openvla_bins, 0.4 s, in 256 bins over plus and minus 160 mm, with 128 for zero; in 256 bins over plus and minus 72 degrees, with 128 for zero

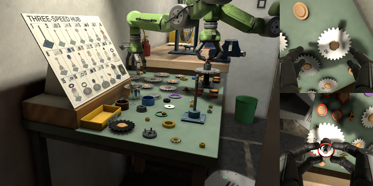R 325 -154 1120, 0 95 30, -100 -2 5, 24, tips 19 -21 131, 18 20 131, -18 16 130, -18 -17 131. L -24 -127 1253, 0 96 30, -47 -26 84, 115, tips 18 65 147, 18 -65 147, -18 -65 146, -18 65 146. Base. Camera 1111, 1 -95 -30

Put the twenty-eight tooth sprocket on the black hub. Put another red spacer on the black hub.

128 128 128 128 128 128 19 128 128 128 128 128 128 128 128 128 128 128 128 110 137 138 128 128 128 232 128 128 128 128 128 128 128 128 128 128 128 128 128 128 128
